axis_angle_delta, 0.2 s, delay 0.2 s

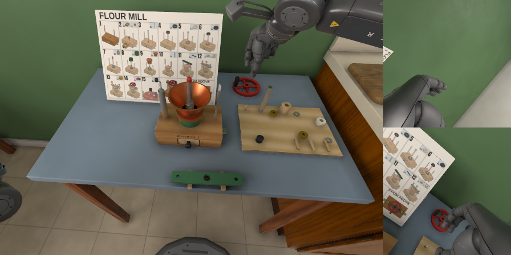R 577 -131 1002, 1 1 -100, 100 -1 1, 34, tips 15 22 125, 24 71 125, 7 71 125, -10 40 66, -22 40 59. L 309 441 1122, 0 0 100, -97 -26 0, 96, tips 15 11 123, 21 -104 125, 4 -105 125, -12 -105 122, -28 -103 103. Base. Head 4 45. Camera 132 6 1292, 62 4 -79, 6 -100 -1

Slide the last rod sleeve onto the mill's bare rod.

right position: 2.3 -7.7 -3.7; rotation: -0.80 0.60 -0.08 0.7; gripper: 3.4; thumb: 0.0 0.0 0.0; index: 0.0 0.0 0.0; middle: 0.0 0.0 0.0; little: 0.1 -0.1 0.0
left position: 0.0 0.0 0.0; rotation: -0.51 -0.78 0.37 0.1; thumb: 0.0 0.0 0.0; index: 0.0 0.0 0.0; middle: 0.0 -0.1 0.0; little: 0.0 0.0 0.1
base: 0.0 0.0 0.0
